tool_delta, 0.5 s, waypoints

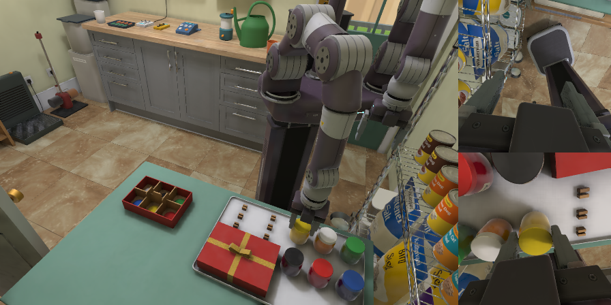R 250 668 463, 0 100 1, -92 0 39, 52. L 475 462 642, 0 100 1, -92 0 39, 94. Base. Camera 738, 3 64 77, 100 -4 0

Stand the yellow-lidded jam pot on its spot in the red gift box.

R503516428500500500490 L500500500 B500500500
